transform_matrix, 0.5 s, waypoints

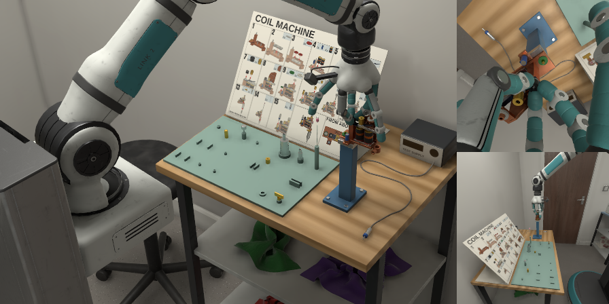R 671 -122 237, 0 0 -100, 100 8 0, 7, tips 0 -12 145, 89 -29 145, 10 7 146, -4 10 146, -89 -29 145. Base. Camera -444 -944 1162, 54 60 -59, 71 -70 -6
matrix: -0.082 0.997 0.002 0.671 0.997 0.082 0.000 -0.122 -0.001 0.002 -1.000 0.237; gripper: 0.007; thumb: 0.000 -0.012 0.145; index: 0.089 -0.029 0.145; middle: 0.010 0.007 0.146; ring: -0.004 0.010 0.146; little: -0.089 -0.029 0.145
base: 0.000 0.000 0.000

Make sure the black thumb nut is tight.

matrix: -0.077 0.997 0.002 0.672 0.997 0.077 0.000 -0.121 -0.001 0.002 -1.000 0.239; gripper: 0.015; thumb: 0.000 -0.016 0.145; index: 0.090 -0.029 0.145; middle: 0.012 0.011 0.146; ring: -0.007 0.014 0.145
base: 0.000 0.000 0.001
